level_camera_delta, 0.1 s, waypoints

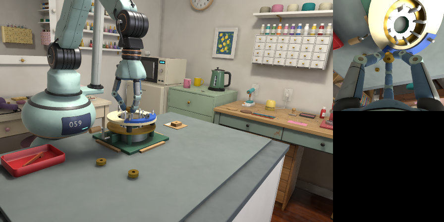R -105 181 724, 1 100 -1, 100 0 6, 21, tips 0 -18 147, 16 10 147, -16 10 148. Base. Camera 334, 2 25 97, 100 -7 0

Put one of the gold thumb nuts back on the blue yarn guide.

R499501499500501501486t500510496i489493495m512492495 B500500500
